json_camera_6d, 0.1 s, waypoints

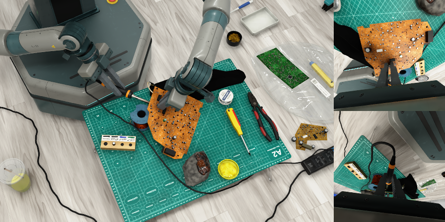R -166 -76 1445, 47 60 65, 40 -80 45, 19. L -14 -24 1412, -39 32 86, -29 85 -45, 8. Base. Camera 1584, 2 -48 -88
{"right": {"position": [-0.166, -0.076, 1.445], "rotation": [-0.788, -0.043, 0.614, 0.396, -0.800, 0.451], "gripper": 0.019}, "left": {"position": [-0.014, -0.024, 1.412], "rotation": [0.874, 0.422, 0.239, -0.287, 0.847, -0.446], "gripper": 0.008}, "base": [0.000, 0.000, 0.000]}

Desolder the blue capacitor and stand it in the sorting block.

{"right": {"position": [-0.167, -0.075, 1.448], "rotation": [-0.788, -0.045, 0.614, 0.396, -0.800, 0.450], "gripper": 0.000}, "left": {"position": [-0.012, -0.025, 1.407], "rotation": [0.879, 0.418, 0.229, -0.284, 0.845, -0.454], "gripper": 0.000}, "base": [0.000, 0.000, 0.000]}
